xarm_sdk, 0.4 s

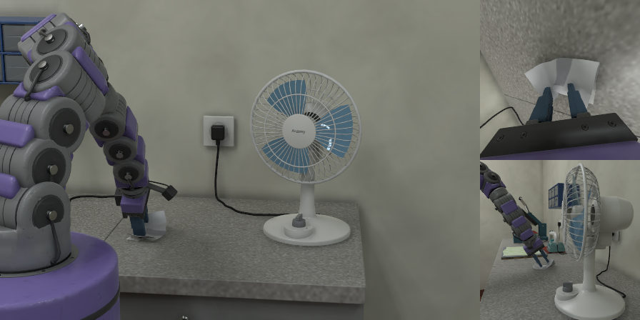R 636 153 24, 47 18 -86, -82 -28 -50, 31. Base. Camera -923 -821 638, 88 40 -24, 42 -91 0
arm.set_servo_cartesian([635.6, 153.3, 24.4, -149.8, 0.7, -70.6])
arm.set_gripper_position(279)
base.move(0.0, 0.0, 0.0)

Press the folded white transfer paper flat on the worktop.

arm.set_servo_cartesian([642.4, 152.1, 18.9, -155.3, 0.6, -70.7])
arm.set_gripper_position(298)
base.move(-0.1, 0.0, 0.0)
